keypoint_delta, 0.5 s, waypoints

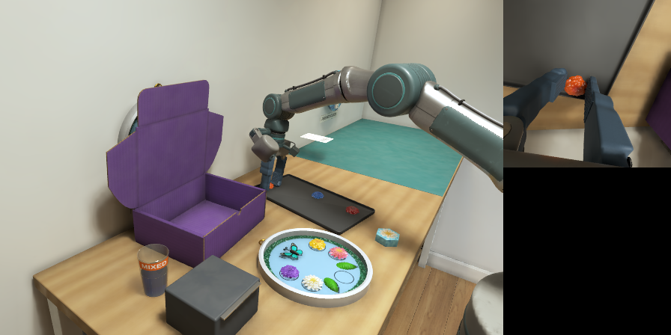R 70 455 991, -9 99 -8, -71 -12 -69, 34. Base. Camera 1292, 2 37 93, 100 -5 0

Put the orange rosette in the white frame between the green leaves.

R516450455494500499517501491 B500501500
